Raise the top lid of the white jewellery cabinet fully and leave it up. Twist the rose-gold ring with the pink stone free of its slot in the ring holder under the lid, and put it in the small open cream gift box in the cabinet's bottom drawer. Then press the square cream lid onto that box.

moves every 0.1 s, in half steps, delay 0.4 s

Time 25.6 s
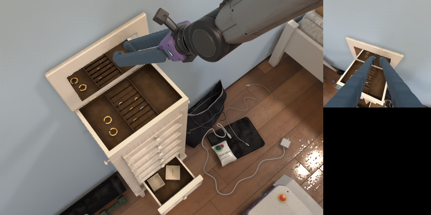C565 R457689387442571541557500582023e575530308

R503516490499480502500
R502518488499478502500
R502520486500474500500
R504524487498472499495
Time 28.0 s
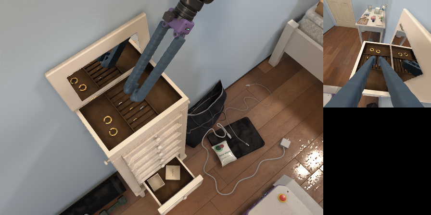C565 R458728373445571456438500578013e567580359

R503520499
R503516499
R503512499
R501508498
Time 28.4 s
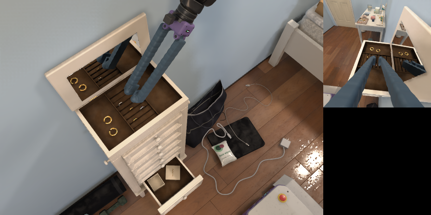C565 R458732373445571456438500578013e567582360

R501504498
hold
hold
R501496498500500500487
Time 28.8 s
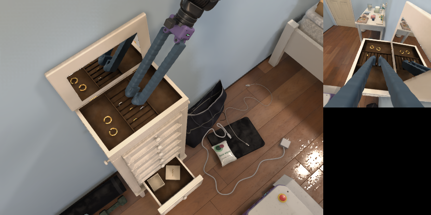C565 R458736373445571456438500578013e566584361

hold
hold
hold
hold
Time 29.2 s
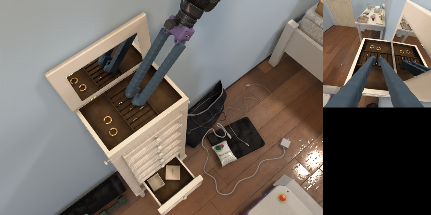C565 R458736373445571456438500578003e566585361

hold
hold
R503496499
R503494499
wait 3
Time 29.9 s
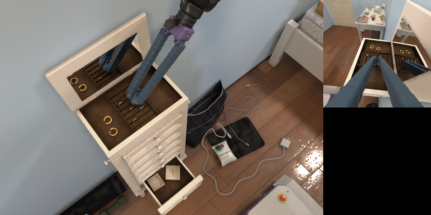C565 R458736373445571456438500578002e566585361

hold
hold
hold
R501496498500508500500
R501496498500518500500
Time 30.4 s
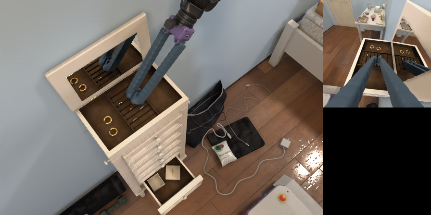C565 R458736373445571456438500578002e566584361

R501494498502522501500
R503494499502524501500
R503492499501526498500
R503488499499526497500
R503484499499526497500
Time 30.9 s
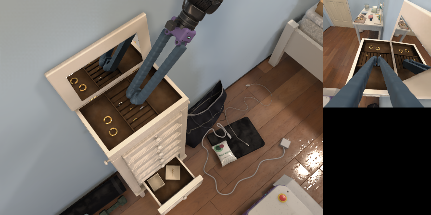C565 R458736373441570461445500583002e567579359

R501482498499526497500
R501482496499526497500
R501480498501526498500
R502474501500526500500
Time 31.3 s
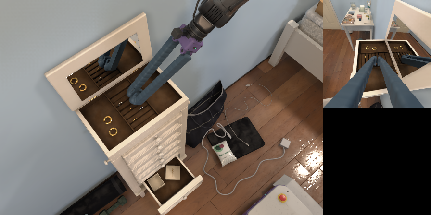C565 R458735373434570474462499593002e568571354

R502468501500524500500
R501468498501520498500
R501474498501516498500
R502484501501510498500
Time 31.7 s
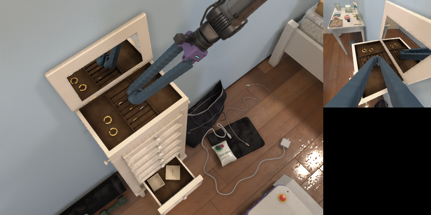C565 R458732373430570487482500598002e569562347

hold
hold
R501496498
R503494497
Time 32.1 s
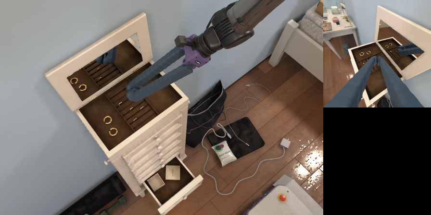C565 R458726373429571497496500600002e569556340

R509494484499502502500
R518492468497504501500
R530490444498508499500
R540486427496512499500
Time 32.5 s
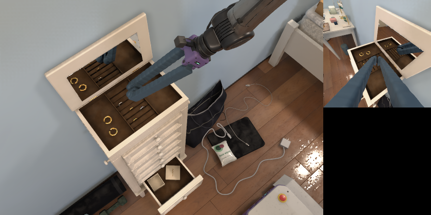C565 R458726373430571497496500600002e569555340

R547486410496514499500
R551486405494514498500
R551488405494516498500
R551492403492516498500
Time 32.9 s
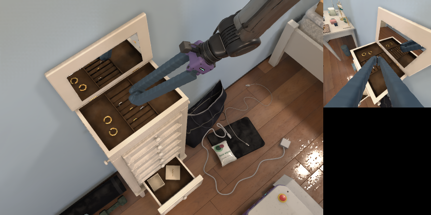C565 R464724363429570501503502600002e569550334

R551506403492518500500
R548528406492520500500
R537562423494522500500
R524590443494522500500
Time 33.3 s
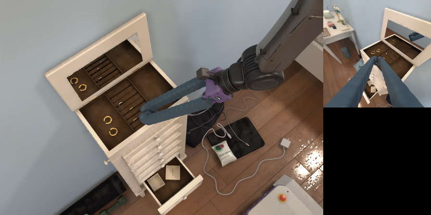C565 R473723345430571507514504599002e567542321

R510604468494520500500
R501606484496516501500
R496608492496516501500
R495610496496516499500
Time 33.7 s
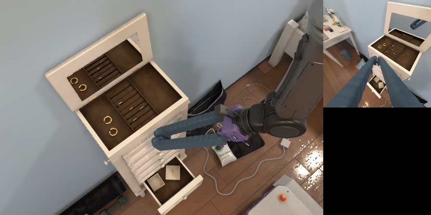C565 R483732327431571514530510595002e551552311

R495616496496518499500
R494620494498518499500
R494624494497518501500
R495624496496518501500
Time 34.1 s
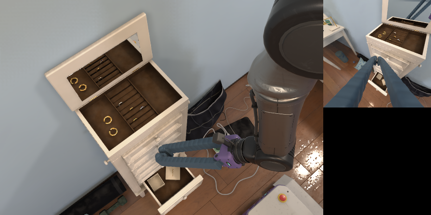C565 R482760323434572520543514589002e533577309

R495622496496518499500
R494622494496518499500
R494624494496518499500
R495626496496518499500
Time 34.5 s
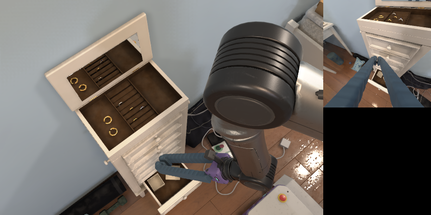C565 R481787323437573527554517582002e519607303

R493624496496518499500
R494622494494518498500
R495620496494518498500
R492622500494516500500
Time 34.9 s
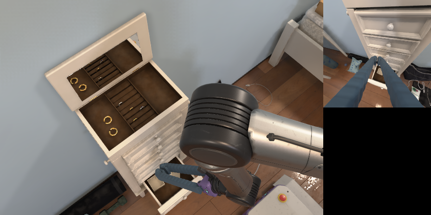C565 R479812322440574532563519575002e513634295

R489618503496514501500
R485614508496512499500
R485608514496510499500
R483604522496508499500
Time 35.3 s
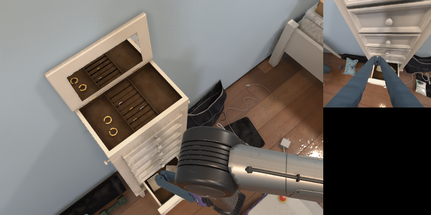C565 R477839322445575537573522565002e512658286

R480596525496506501500
R480582523497504501500
R484560518498502499500
R490538512498502499500
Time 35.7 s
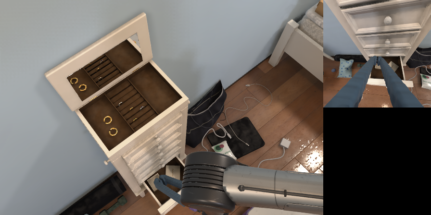C565 R474865324448576540578523557002e516680284

R493520508
R499506504
hold
R500496500
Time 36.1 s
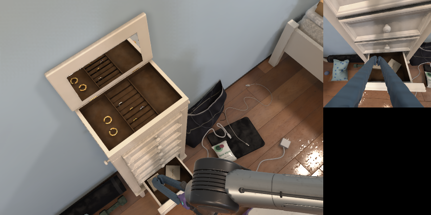C565 R470882329450576541581524554002e521694286

hold
hold
hold
hold
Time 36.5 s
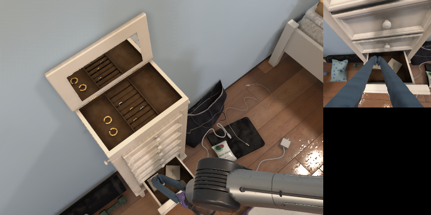C565 R470884329450577541581524554002e522695286

hold
R491508503
R482520505
R477530507
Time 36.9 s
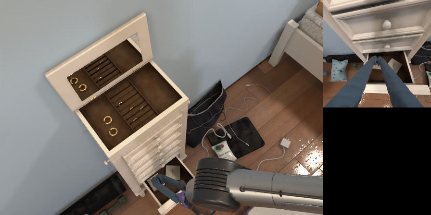C565 R469884330450577541581524554002e522695286

R475534507
R484532505
R493526502
R498520499
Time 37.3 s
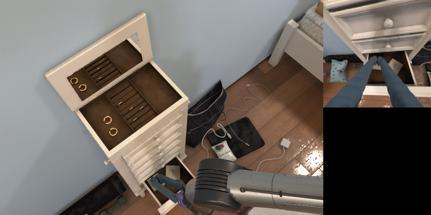C565 R467887330450577541581524554002e524699286

R503516499499500502510
R502508501499500502506
R500500500
hold
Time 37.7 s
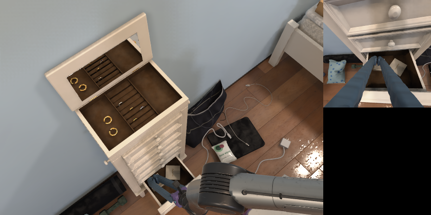C565 R463895331450577541581524554002e527707286

hold
hold
hold
R499496502504500493500
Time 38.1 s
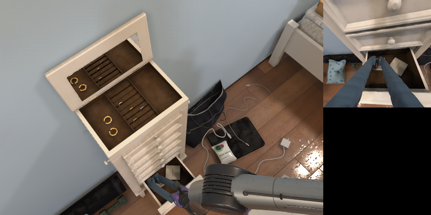C565 R464897331450576541581524554012e528708286

R499494502509500486500
R497490501512500483500
R499490502514500481500
R503494503512500483500
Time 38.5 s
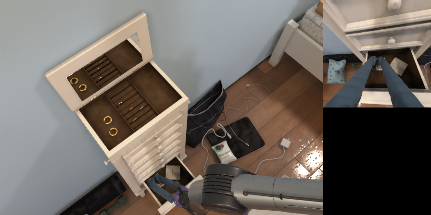C565 R464897332450577541581524554012e528708285

R505500504509502486500
R507506504507502490500
R509508505507500492500
hold
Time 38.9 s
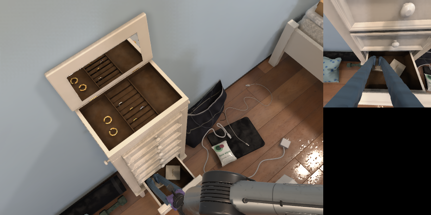C565 R463896332460578547582509556012e526707279

R502498501501500498511
R501498498500500500500
hold
hold
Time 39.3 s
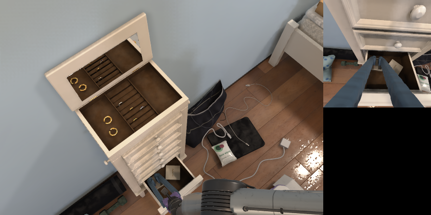C565 R465897333466579551583500556012e527709276

R499496502
R498496508500492500500
R495494515500482500500
R493494523500472500500
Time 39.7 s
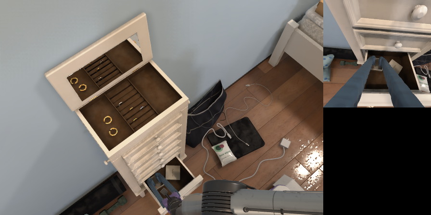C565 R465898333466579551583500556019e527709276

R492496527499468502500
R495498524499472502500
R499498516497478501500
R506496506
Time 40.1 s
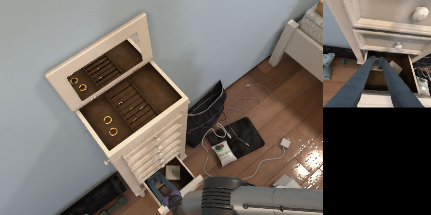C565 R464897335462579548578499563019e527708282

R513496500500496500500
R515496492
R516496484
R519498481
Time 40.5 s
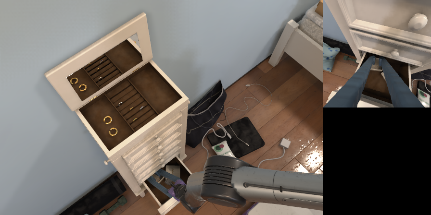C565 R463897340453579540565500576019e529707293

R524498478
R526498477
R526496479
R526496483
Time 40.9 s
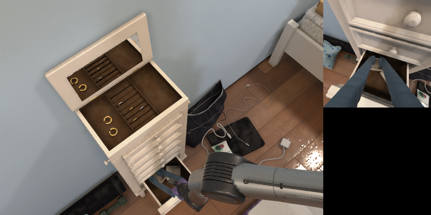C565 R466897338453579540564500577019e528706292

R525496487
R523498488
R518498491
R512498495
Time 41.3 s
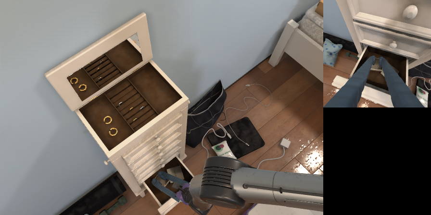C565 R472897333453579540564500577019e527706289

hold
hold
hold
R496496505500506500500
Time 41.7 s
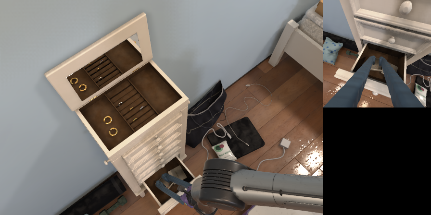C565 R476897331453579540564500577019e527706288

R492496512500512500500
R488498517500516500500
R488498519500518500500
R488498517500516500500
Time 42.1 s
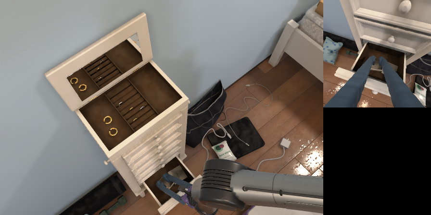C565 R476897331454579540566500576020e527706288

R492498512502512501500
R498498506
R500498500500502500500
hold
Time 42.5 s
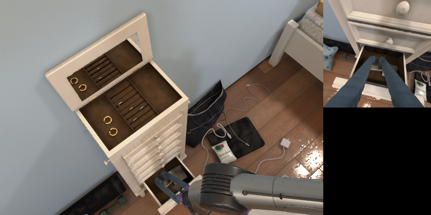C565 R473897335459579545574500567020e527706285

R500498500500500500492
hold
hold
hold
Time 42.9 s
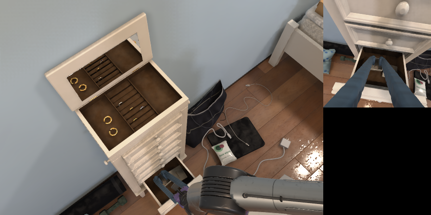C565 R473898336460579547576500565020e527707284

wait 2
R503482499500498500500
R504470499501492498500
R508476500499480496500
R512488502500472494503
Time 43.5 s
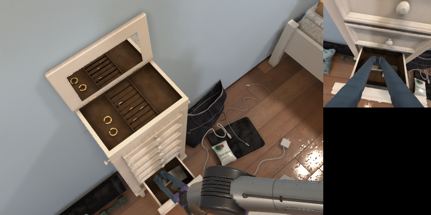C565 R473898336460579547576500565011e527707284

R514494502499468491500
R516494501499466491509
R516494501498464493500
R515496500498464493508
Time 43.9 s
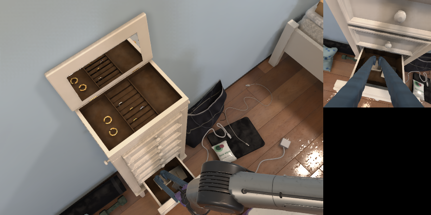C565 R474894336457580543569498572012e525701291

R515496500498466493500
R517496499499466491509
R518498502499464491500
R516498503496464492507
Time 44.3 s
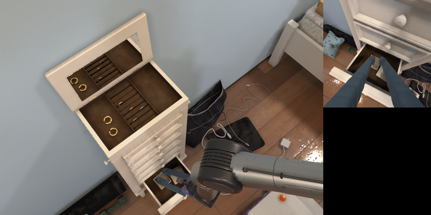C565 R478893336453583531548494588028e528697305

R516500501496466492500
R516500501498466493508
R519502500499464491500
R518504502497464491507
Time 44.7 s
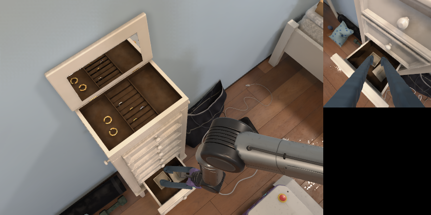C565 R482893337452586517520492598047e532694319

R518504502496466492500
R519502500498466493508
R518502502499466491500
R520504502499466491510
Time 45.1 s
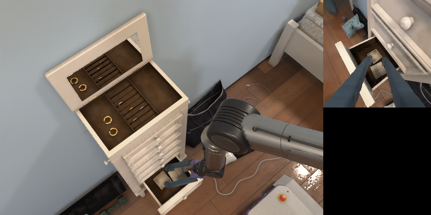C565 R485894337454589506497492600060e537693330

R520506502499468491500
R518508502498472493500
R516508503500476494504
R514506502499480496500
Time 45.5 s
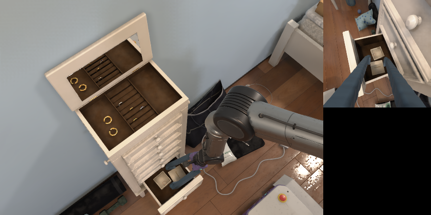C565 R489896337459591494471494596076e542692337

R510504501499486496500
R504500499501494498500
hold
hold
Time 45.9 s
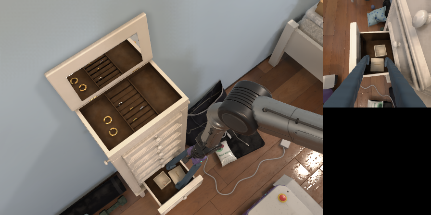C565 R492898338466593486453496588084e545694340

hold
R501504503502498501500
R500510506501496503500
R501512504
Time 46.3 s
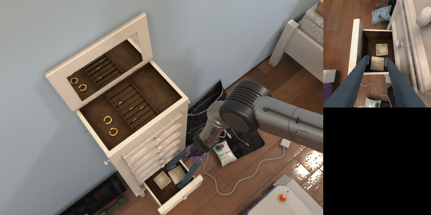C565 R493899338468593485449497586084e545695340

R499512502498500499500
R501510496497500497500
R503508497497500497500
hold
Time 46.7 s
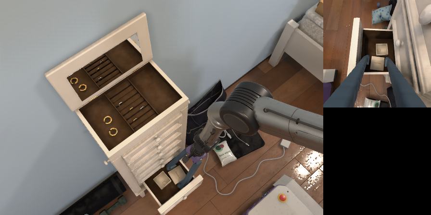C565 R493901339467593484447496585084e547697341

hold
R500498500500500500490
hold
hold
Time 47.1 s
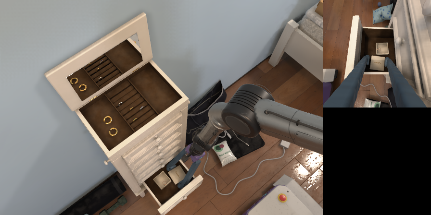C565 R494903339469593482447499585084e548700340

hold
hold
R501496498
hold
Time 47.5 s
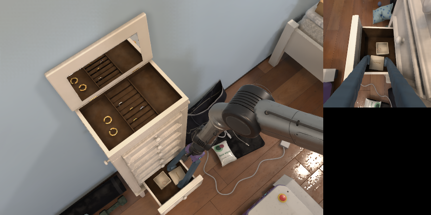C565 R494904339469593482447499585076e548700340

hold
R501480498500502500500
R499462497500504500500
R495452496501510503500
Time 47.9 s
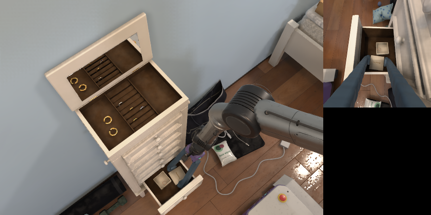C565 R494904339469593482447499585076e548700340

R495454490502516501500
R492466491502522501500
R489484495500526500500
R489494495502528501500
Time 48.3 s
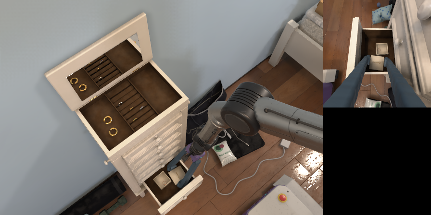C565 R493899339468593483450498586076e545693341

R485494495502530501500
R487494496503532503500
R485494495503534503500
R484494497504536501500
